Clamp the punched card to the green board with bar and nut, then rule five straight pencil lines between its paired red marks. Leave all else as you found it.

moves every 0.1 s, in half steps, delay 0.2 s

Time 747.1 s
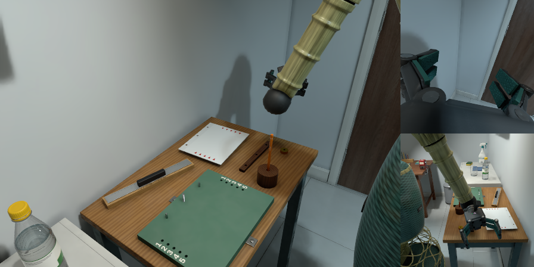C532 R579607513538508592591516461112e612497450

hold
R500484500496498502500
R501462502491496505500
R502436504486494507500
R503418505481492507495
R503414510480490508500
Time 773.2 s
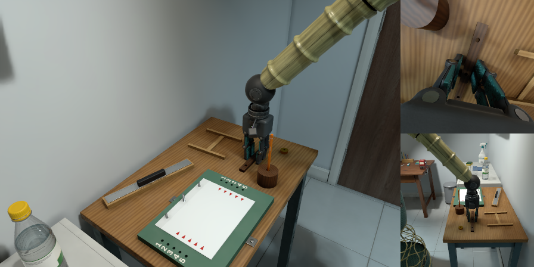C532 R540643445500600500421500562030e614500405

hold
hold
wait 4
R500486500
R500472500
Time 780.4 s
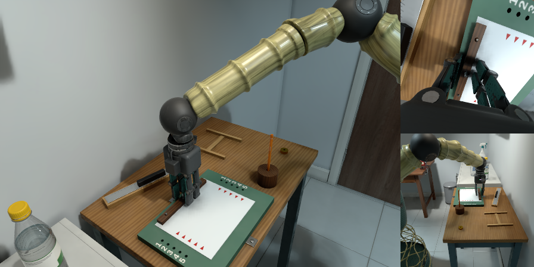C532 R485635397500600500581500441034e590537435

R526458519500486500500
R552462538500472500503
R575464554500458500500
R588470559500448500503e584486583
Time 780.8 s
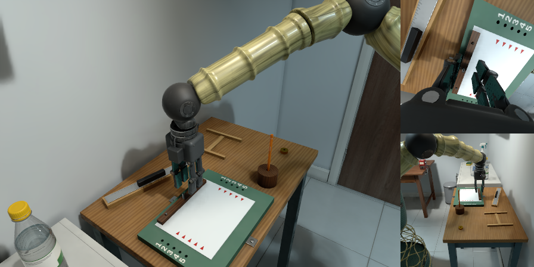C532 R488626399500600500585500447034e594533437

R592478564499446498500e589496589
R593486565499446498500e589502585
R593490565499448498500e591504580
R594492563499448498500e593510574
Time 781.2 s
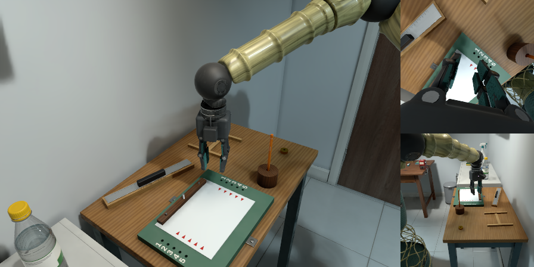C532 R507621412500600500598501481038e611529453

R595496565499448498500e596514573
R596500566499450498503e597520570
R596504566499450498500e598526566
R595508565499448498500e599532563
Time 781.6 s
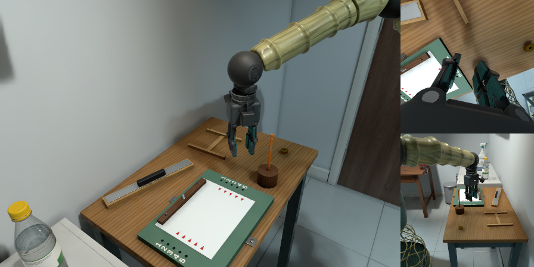C532 R527619426499600500598501520038e632531469

R593512565502448499500e599538559
R592518564502448499500e599542554
R588524559499448498500e594544548
R579528554499452498500e584544541
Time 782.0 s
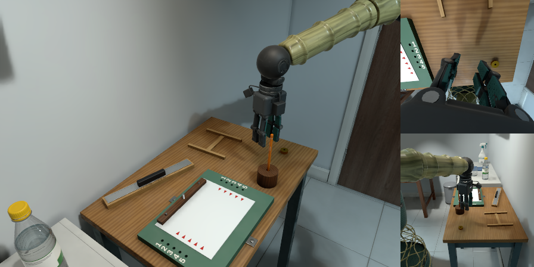C532 R548621440499600500584501555041e654537483

R561528543501464497500e564538530
R542526529501476497500
R519516513499488498500
R506506504500496500500
